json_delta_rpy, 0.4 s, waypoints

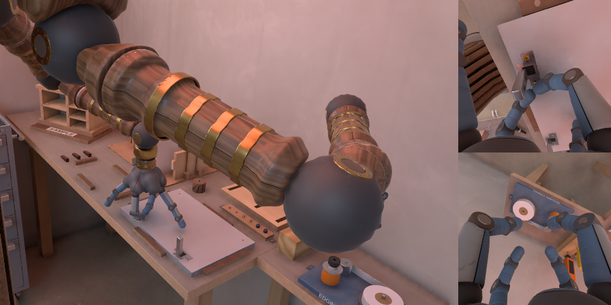R 621 -485 292, 28 -13 -95, 37 93 -1, 65, tips 0 -43 179, 43 0 179, 0 43 179, -43 0 179. L 443 130 36, 0 0 -100, 86 50 0, 2, tips 0 10 162, 133 0 167, 0 -12 164, -134 0 167. Base. Camera -194 -890 822, 63 66 -41, 75 -66 10

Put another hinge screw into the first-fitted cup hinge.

{"right": {"position": {"x": -0.1, "y": 0.2, "z": 0.0}, "rotation": {"roll": 0.3, "pitch": 0.0, "yaw": -0.2}, "grip": 0.33, "thumb": {"thumb_x": 0.0, "thumb_y": 0.2, "thumb_z": 0.2}, "index": {"index_x": 0.3, "index_y": 0.0, "index_z": 0.1}, "middle": {"middle_x": 0.0, "middle_y": 0.4, "middle_z": 0.1}, "ring": {"ring_x": -0.3, "ring_y": 0.0, "ring_z": 0.1}}, "left": {"position": {"x": 1.3, "y": 1.5, "z": -2.0}, "grip": 0.00, "thumb": {"thumb_x": 0.0, "thumb_y": -1.5, "thumb_z": -1.1}, "index": {"index_x": 1.0, "index_y": 0.0, "index_z": 0.0}, "middle": {"middle_x": -0.3, "middle_y": 2.3, "middle_z": -1.5}, "ring": {"ring_x": 0.1, "ring_y": 0.0, "ring_z": 0.1}}, "base": {"forward": -0.1, "left": -0.1, "turn_left": 0.0}}
